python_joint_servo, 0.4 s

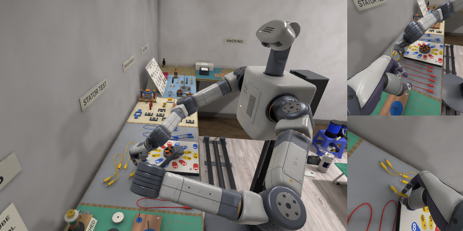R joints 63 -3 -76 65 20 -93 88, 634 49 76, 1 -4 -100, 90 -44 3, 1, tips 15 35 124, 16 58 125, 6 44 67, -10 40 59, -21 40 54. L joints 58 53 -43 76 112 -93 -30, 527 295 227, -43 -25 -87, -50 86 0, 8, tips 15 -30 125, 15 -63 125, 6 -43 74, -10 -40 66, -22 -39 60. Torso joints 718. Base. Camera 550 777 744, -9 -87 -48, -100 9 3
right.servo_j([1.101, -0.045, -1.322, 1.136, 0.357, -1.621, 1.537])
right.gripper.move(0.001)
right.move_thumb(0.015, 0.035, 0.124)
right.move_index(0.016, 0.058, 0.125)
right.move_middle(0.006, 0.044, 0.067)
right.move_ring(-0.010, 0.040, 0.059)
right.move_little(-0.021, 0.040, 0.054)
left.servo_j([1.016, 0.929, -0.756, 1.330, 1.959, -1.627, -0.520])
left.gripper.move(0.008)
left.move_thumb(0.015, -0.030, 0.125)
left.move_index(0.015, -0.063, 0.125)
left.move_middle(0.006, -0.043, 0.074)
left.move_ring(-0.010, -0.040, 0.066)
left.move_little(-0.022, -0.039, 0.060)
torso.move(0.718)
base.move(0.000, 0.000, 0.000)

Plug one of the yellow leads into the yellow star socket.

right.servo_j([1.293, -0.085, -1.609, 1.024, 0.629, -1.776, 1.256])
right.gripper.move(0.000)
right.move_thumb(0.017, 0.050, 0.119)
right.move_index(0.018, 0.042, 0.119)
right.move_middle(0.007, 0.045, 0.063)
right.move_ring(-0.010, 0.041, 0.057)
right.move_little(-0.021, 0.041, 0.052)
left.servo_j([1.017, 0.928, -0.755, 1.330, 1.959, -1.628, -0.519])
left.move_index(0.015, -0.064, 0.126)
left.move_middle(0.006, -0.043, 0.075)
left.move_ring(-0.010, -0.041, 0.066)
left.move_little(-0.021, -0.039, 0.060)
